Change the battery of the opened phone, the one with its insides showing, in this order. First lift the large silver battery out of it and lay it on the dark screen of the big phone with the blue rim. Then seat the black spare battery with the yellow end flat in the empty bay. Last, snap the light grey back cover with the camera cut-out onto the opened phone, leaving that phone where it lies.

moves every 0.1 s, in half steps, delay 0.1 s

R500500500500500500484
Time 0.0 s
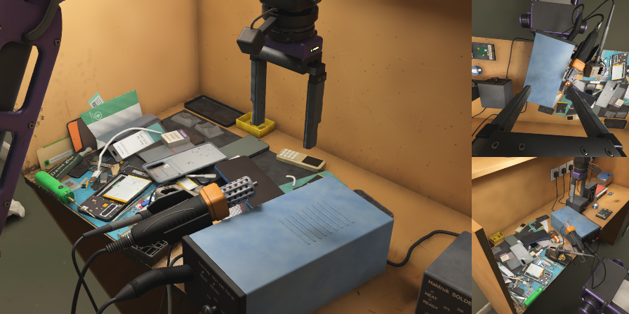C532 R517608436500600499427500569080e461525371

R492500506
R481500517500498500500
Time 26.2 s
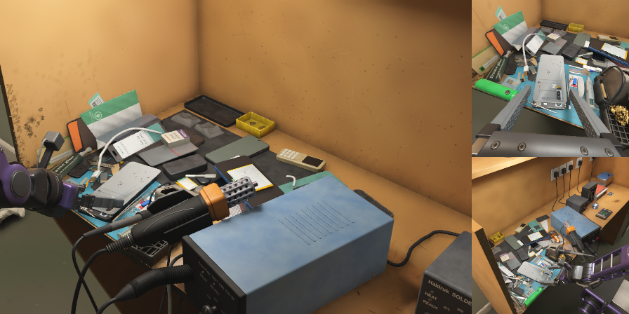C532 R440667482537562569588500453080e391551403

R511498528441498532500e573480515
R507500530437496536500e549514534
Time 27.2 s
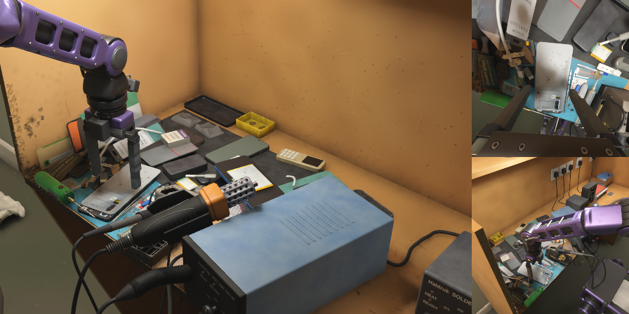C532 R445667492500600500588500453080e414562421

hold
R500508498
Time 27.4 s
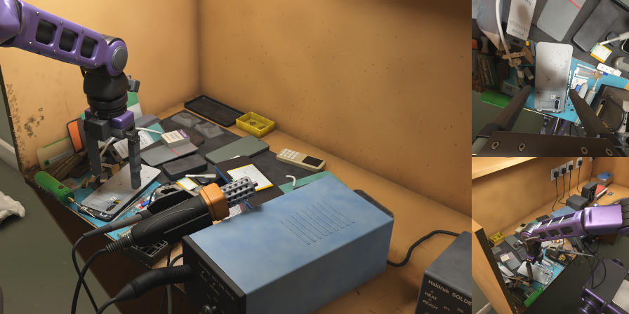C532 R445667492500600500588500453080e414562421

R500518498
R500526496
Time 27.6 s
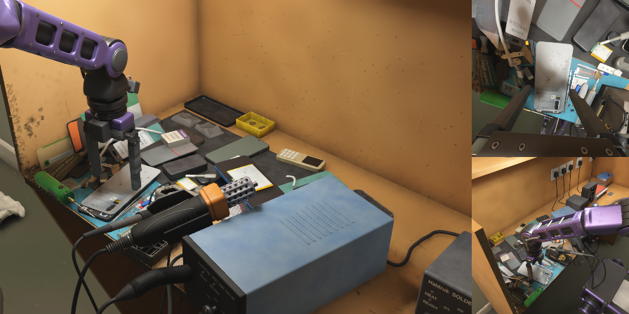C532 R445668492500600500588500453080e414562421

R500526496500500502500
R500520498
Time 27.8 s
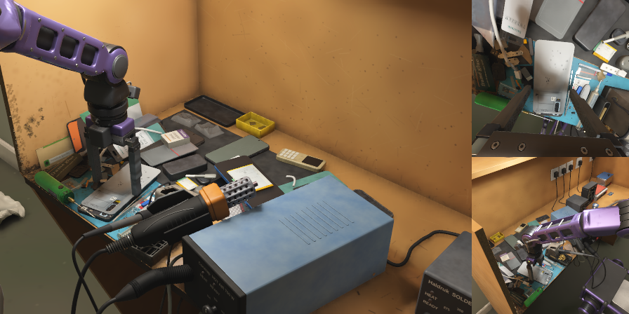C532 R445671492500600500588500453080e414563422

R500510498
R498504498
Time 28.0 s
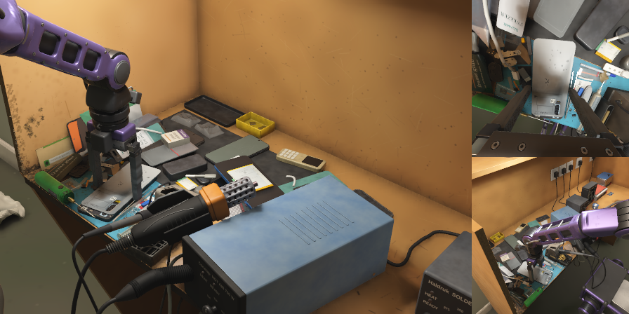C532 R445673492499600500588501453080e414564422

hold
hold
hold
